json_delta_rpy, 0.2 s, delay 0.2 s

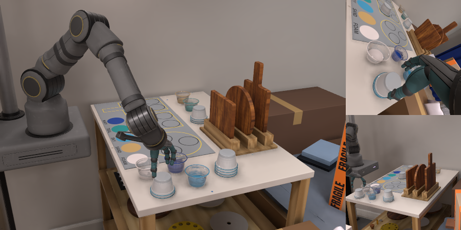R 345 -303 82, 0 0 -100, 79 61 0, 68, tips 13 -1 105, 20 79 106, 5 80 105. Base. Camera 53 -1148 616, 33 86 -38, 93 -36 0

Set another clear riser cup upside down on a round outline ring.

{"arm": {"position": {"x": 0.0, "y": -0.3, "z": -20.7}}}
